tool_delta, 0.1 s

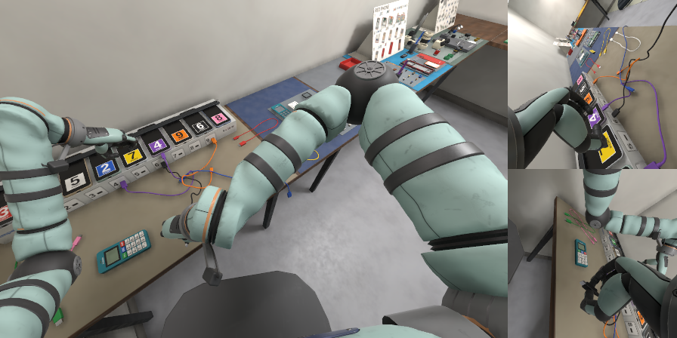R -139 425 112, 1 99 10, -99 0 14, 0, tips 14 28 90, 17 42 91, 5 38 53. L -357 403 332, -12 98 13, -74 0 -67, 12, tips 14 -22 90, 14 -57 92, 5 -36 62. Base. Head -9 46. Camera 1328, 2 82 58, 100 -2 0

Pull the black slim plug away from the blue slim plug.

R519523502498500476500t502507497i502492494m500500500 L500500500500500500499t500500500i500500500m500500500 B500500500
